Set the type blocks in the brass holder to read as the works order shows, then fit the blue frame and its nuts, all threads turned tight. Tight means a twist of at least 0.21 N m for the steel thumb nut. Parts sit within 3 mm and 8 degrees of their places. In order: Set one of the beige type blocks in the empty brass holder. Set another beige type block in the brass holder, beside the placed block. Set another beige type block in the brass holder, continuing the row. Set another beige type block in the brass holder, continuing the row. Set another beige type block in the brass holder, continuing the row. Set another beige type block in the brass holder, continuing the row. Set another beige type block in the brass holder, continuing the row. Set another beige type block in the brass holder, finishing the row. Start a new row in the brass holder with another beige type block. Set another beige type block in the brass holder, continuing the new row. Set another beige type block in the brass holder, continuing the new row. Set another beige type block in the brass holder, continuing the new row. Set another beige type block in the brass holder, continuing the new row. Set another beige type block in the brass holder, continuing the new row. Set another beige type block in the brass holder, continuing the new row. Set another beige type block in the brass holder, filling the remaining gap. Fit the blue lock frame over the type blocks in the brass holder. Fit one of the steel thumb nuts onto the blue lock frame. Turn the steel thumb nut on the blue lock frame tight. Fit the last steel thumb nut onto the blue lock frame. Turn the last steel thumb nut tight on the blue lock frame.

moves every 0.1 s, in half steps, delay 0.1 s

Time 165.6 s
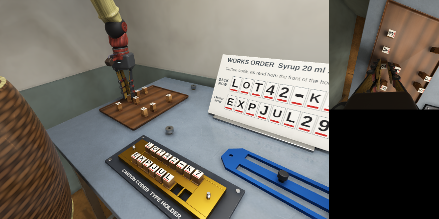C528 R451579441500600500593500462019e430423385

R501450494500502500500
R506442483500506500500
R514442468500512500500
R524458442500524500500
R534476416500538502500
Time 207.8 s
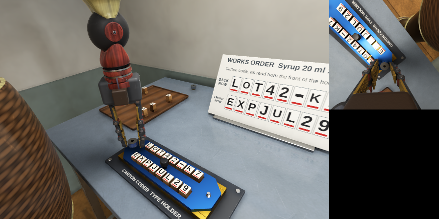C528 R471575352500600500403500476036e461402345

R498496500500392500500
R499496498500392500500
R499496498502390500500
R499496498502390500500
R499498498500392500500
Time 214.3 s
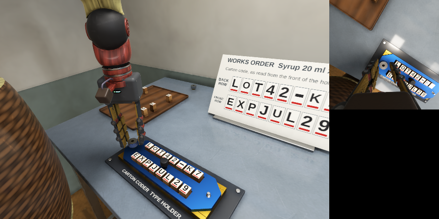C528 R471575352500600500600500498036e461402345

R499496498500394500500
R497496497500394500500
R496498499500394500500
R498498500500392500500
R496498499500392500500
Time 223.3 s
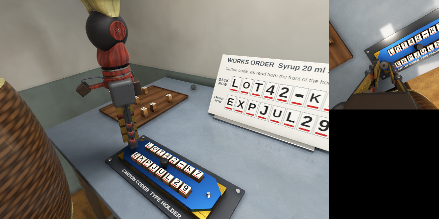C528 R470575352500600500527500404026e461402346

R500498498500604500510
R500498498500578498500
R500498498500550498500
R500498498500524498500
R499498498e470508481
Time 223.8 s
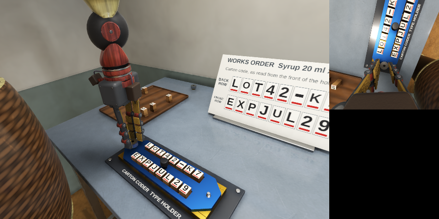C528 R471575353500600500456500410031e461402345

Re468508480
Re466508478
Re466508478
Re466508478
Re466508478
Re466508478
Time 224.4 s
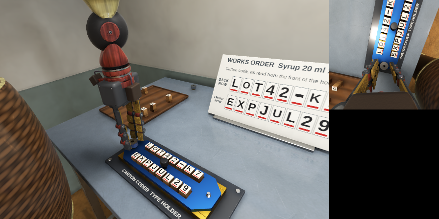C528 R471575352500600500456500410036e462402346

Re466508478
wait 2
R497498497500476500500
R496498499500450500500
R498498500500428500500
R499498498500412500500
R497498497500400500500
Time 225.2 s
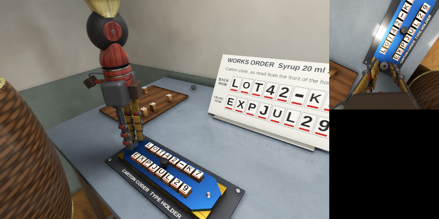C528 R471575352500600500479500402036e463402347

R497496497500392500500
R499496498500390500500
R499496498500388500500
R498498500500388500500
R498498500500390500500
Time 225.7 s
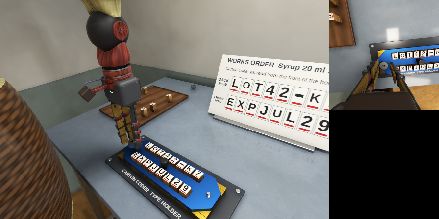C528 R471575352500600500577500437036e462402345

R498496500500390500500
R497496497500388500500
R497498497500388500500
R498498500500390500500
R498496500500390500500
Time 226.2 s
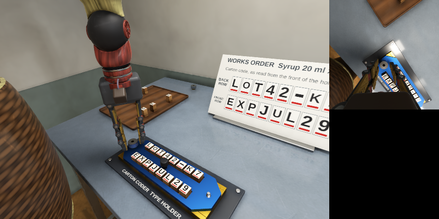C528 R471575352500600500593500536036e462402345

R498496500502388500500
R498498500502388500500
R499498498500390498464
R499496498500410498500
R496496499500440500500
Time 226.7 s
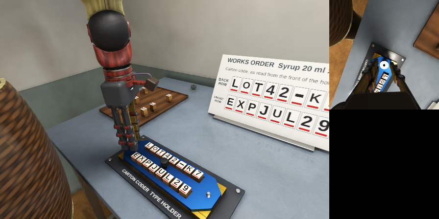C528 R471575352500600500514500599036e461402345

R496498499500468500500
hold
hold
hold
hold
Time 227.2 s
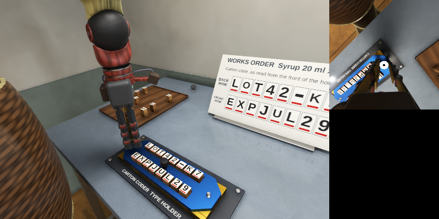C528 R471575353500600500484500599027e461402345

hold
R497498495500524500500
R497498495500550500500
R497498495500578500500
R497498497500600500500
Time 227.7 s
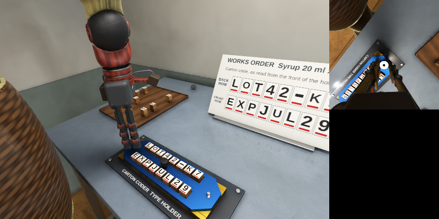C528 R471575353500600500502500600026e461402345

R497498497498610500500
R497498497498610500500
R499498498500608500500
R498498500500608500500
R498498500500608500500
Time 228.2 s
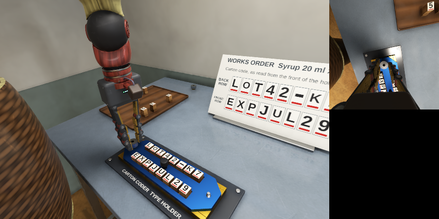C528 R471575352500600500584500554026e461402345

R498498500500608500500
R498498500500610498500
R500498500500610498500
R500498500500608498500
R500498500500608500500
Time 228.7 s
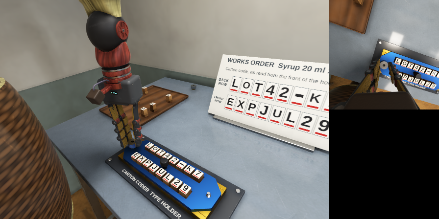C528 R470575352500600500594500465026e461402345

R500498500500608500500
R502498499500608498500
R502498499500608498500
R502498499500608498500
R502498499500608498500
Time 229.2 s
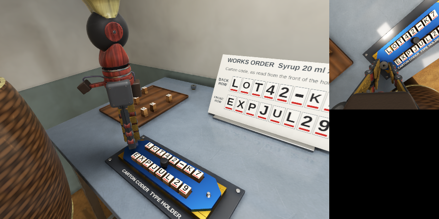C528 R470575352500600500508500400026e461402345

R502498499500604498510
R502498499500580498500e501500502
R503498497500550498500
R501498496500524498500
Re504500507
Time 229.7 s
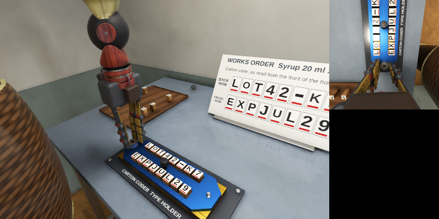C528 R471575352500600500433500425032e461402345

Re472506487
Re471506485
R496498499e471506485
R496496499500500500500e471506483
hold
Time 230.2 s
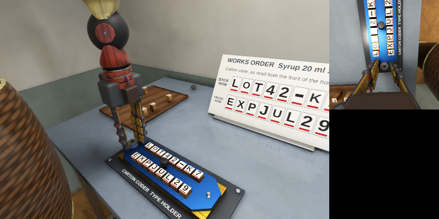C528 R471575352500600500431500428036e461402345

Re485500494
hold
hold
R500500500
hold
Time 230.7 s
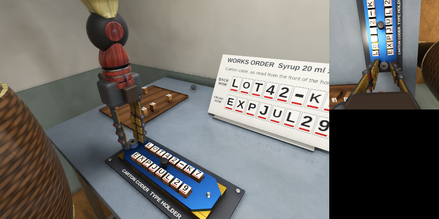C528 R471575352500600500431500428036e457403343

R497496497500496500500
R497496497500476500500
R499498498500450500500
R498498500500420500500
R498496500502398500500
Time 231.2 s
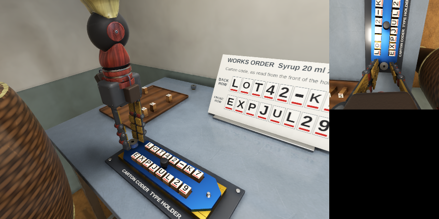C528 R471575352500600500446500416036e458403343

R498496500502388500500
R498498500500386500500
R498498500500386500500
R495496497500386500500
R497496497500386500500
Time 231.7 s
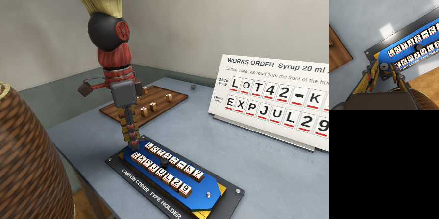C528 R471575352500600500544500410036e461402345

R500498498500388500500
R500498500500388500500
R498498500500386500500
R496498499500386500500
R497498497500386500500
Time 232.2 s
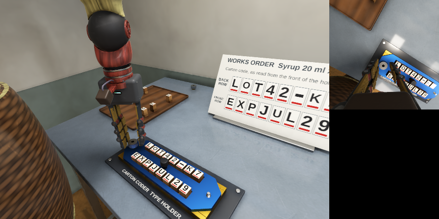C528 R471575352500600500600500497036e461402346

R497496497500388500500
R498496500500388500500
R498498500500386500500
R496498499500386500500
R496498499502386500500
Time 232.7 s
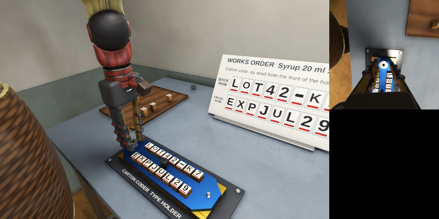C528 R471575352500600500550500587036e462402346

R497498497502392500464
R497498497500418500500
R498496500500448500500
R498498500500474500500
hold
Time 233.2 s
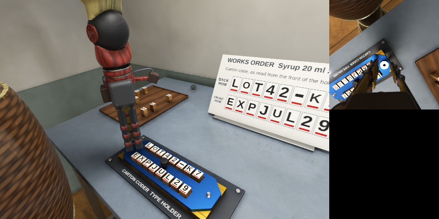C528 R471575353500600500468500595035e462402346

hold
hold
hold
hold
R497498495500522498500
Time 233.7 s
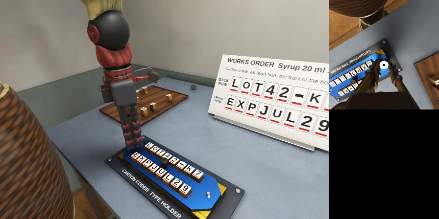C528 R471575353500600500464500593026e462402346

R497498495500548498500
R497498497500576500500
R497498497500596500500
R497498497500606500500
R497498497500606500500
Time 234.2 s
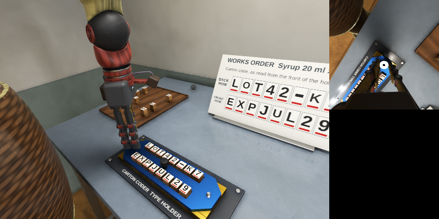C528 R471575352500600500515500599026e461402345

R496498499500606500500
R498498500500604500500
R498498501500604500500
R498498501500604500500
R500498502500604500500
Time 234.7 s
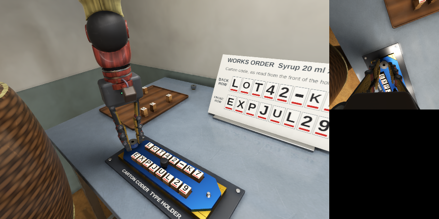C528 R471575352500600500591500540026e461402345

R500498502500604500500
R500498502502606499500
R500498502502606499500
R501498502500604498500
R501498502500604498500
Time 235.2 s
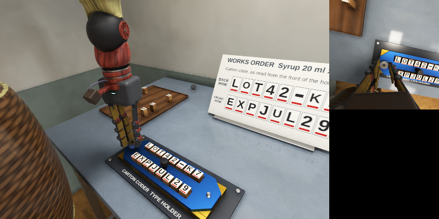C528 R470576352500600500584500445026e461403346

R502498500500604498500
R502498500500604498500
R504498501500604498500
R504498499500600498510
R504498499500578498500
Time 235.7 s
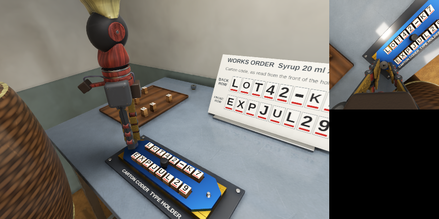C528 R470576352500600500500500400026e460403345

R504498499500550498500
R504496499500524498500
Re491502496
R500498498
Re487506495
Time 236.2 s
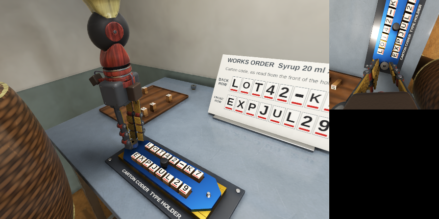C528 R471575353500600500459500409032e460402345

Re485506492
Re483504492
Re484504490
Re484504490
Re484504490
Re483504492
Re483504492
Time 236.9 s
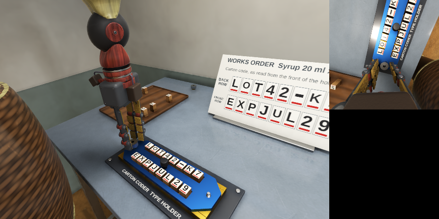C528 R471576352500600500459500409036e461403345

R496498499500496500500
R496498499500478500500
R499496498500456500500
R499496498500428500500
R499496498500406500500
R498498500500396500500
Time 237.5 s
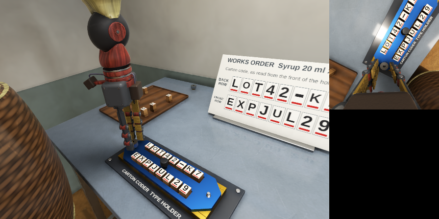C528 R471576352500600500491500400036e461403345

R498498500500396500500
R498498500500396500500
R499496498500396500500
R497496497500396500500
R497498497500398500500
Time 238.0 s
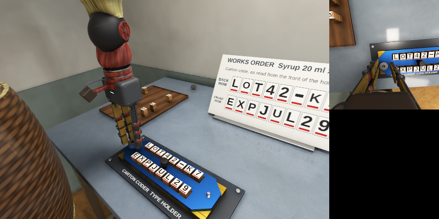C528 R471576353500600500572500430036e461403345

R498498500500398500500
R498496500500396500500
R496496499500396500500
R496498499500396500500
R499498498500396500500
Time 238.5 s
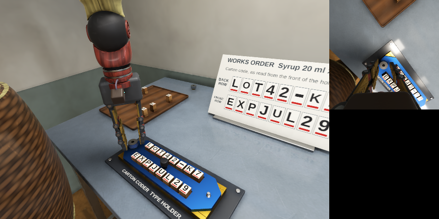C528 R471575352500600500595500531036e461402346

R499498498502396500500
R498498500502398500500
R498498500500398500500
R497496497500396500500
R497498497500400500464
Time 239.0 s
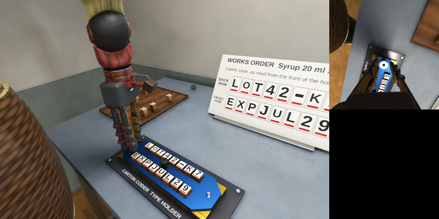C528 R471576352500600500527500596036e462403346

R497498497500424498500
R497498497500452498500
R496496499500478500500
R496498499500494500500
hold
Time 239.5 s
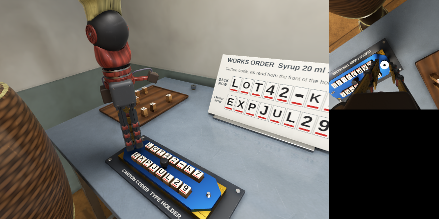C528 R471575352500600500467500594029e461402345

hold
hold
hold
R499498496500524500500
R499498496500544500500
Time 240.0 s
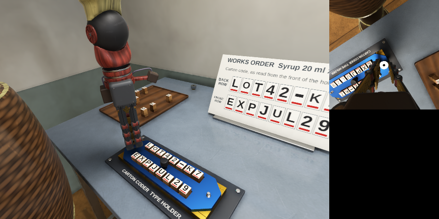C528 R471575353500600500466500594026e461402345

R499498496500548500500
R499498496500544500500
R499498498500540500500
R499498498500538500500
R499498498498538500500
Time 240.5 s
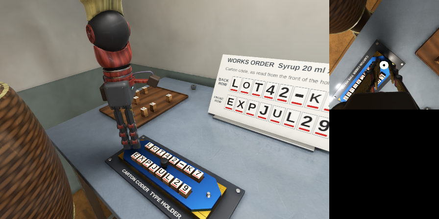C528 R471576353500600500504500600026e461402345

R499498498499540498500
R499498498500540498500
R499498498500538500500
R499498498500538500500
R500498498500538500500
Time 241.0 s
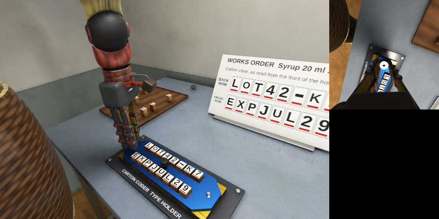C528 R470576353500600500538500593026e461403345

R500498498500528500500
R499498498500520498500
R499498498500516498500
R499498498500514500500
R499498498500514500500
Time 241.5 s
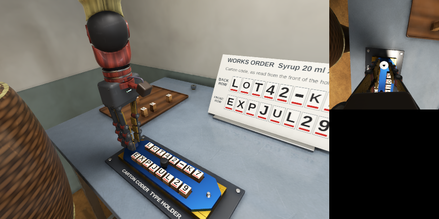C528 R471576352500600500558499582026e461403345

R498498500500514500500
R498498500500514500500
R497498497500498500500
hold
hold
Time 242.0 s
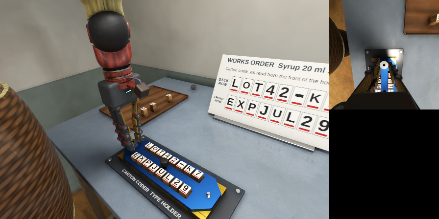C528 R471576352500600500564500577026e462403345

hold
hold
R496498499500510500500
R496498499500522498500
R496498499500532498500
R498498500500534500500
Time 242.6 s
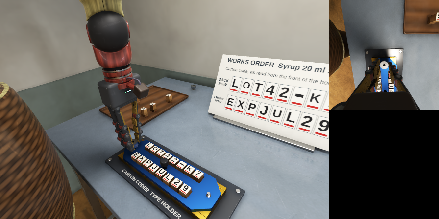C528 R471576352500600500568500573026e461403345

R499498498500530500500
R499498498500524500500
R499496496500520500500
R499496496500514500516
hold
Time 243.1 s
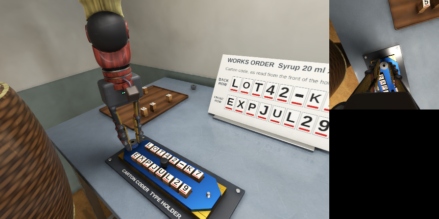C528 R470576352500600501584500554026e461403345

R499496498498504500500
hold
hold
hold
hold
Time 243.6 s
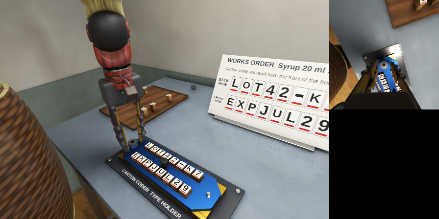C528 R471575352500600500586500551042e462402346

R497498497
hold
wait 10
R496498499
hold
hold
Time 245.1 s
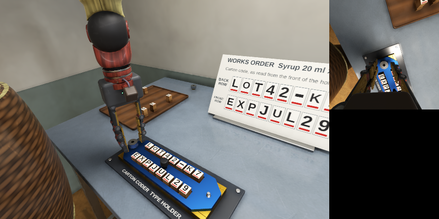C528 R471576352500600500586500551042e461402346

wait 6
Re500502502
Re486504491
Re475506484
R496496499e501500502
R498490500e500496500
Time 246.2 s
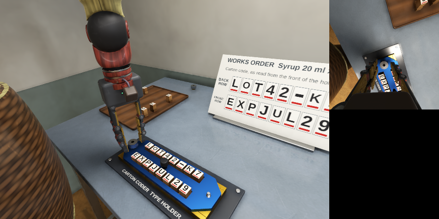C528 R471576352500600500586500551042e461403345

R500480502
R502466509
R509460525500498500500
R523464551500494500500e497474532
R534476576500490500500
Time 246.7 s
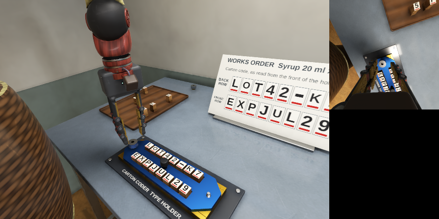C528 R472569355500600500585500552042e462396348

R550478612502486500500
R560482647503482503500
R564488665503480503500
R560496641501484502500
R557498616502486500500
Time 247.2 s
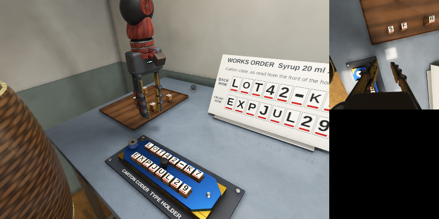C528 R485566381500600499579500561042e459398358

R558494614502486499500
R558494614502486499500
R557496616502486499500
R557498618502486499500
R557498618502486499500
